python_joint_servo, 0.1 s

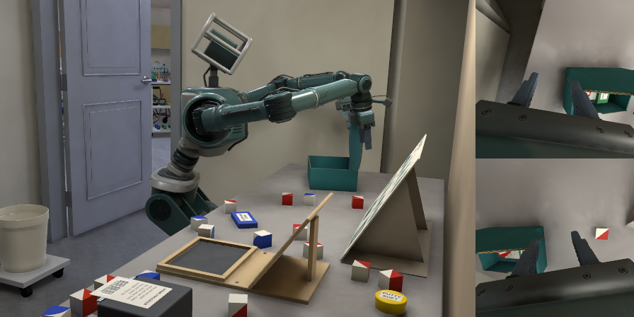R joints 105 37 -89 72 -77 86 -152, 587 -190 960, 19 23 -95, 18 -96 -20, 54. L joints 112 44 -102 73 111 -83 20, 580 260 959, 19 -23 -95, -15 -97 20, 55. Torso joints 244. Base. Camera 351 -1867 1218, -12 97 -19, 99 12 3
right.servo_j([1.835, 0.639, -1.555, 1.262, -1.346, 1.499, -2.651])
right.gripper.move(0.054)
left.servo_j([1.963, 0.767, -1.772, 1.267, 1.932, -1.442, 0.357])
left.gripper.move(0.055)
torso.move(0.244)
base.move(0.000, 0.000, 0.000)

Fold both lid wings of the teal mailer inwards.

right.servo_j([1.838, 0.626, -1.555, 1.258, -1.307, 1.563, -2.644])
right.gripper.move(0.055)
left.servo_j([1.966, 0.754, -1.769, 1.265, 1.962, -1.511, 0.365])
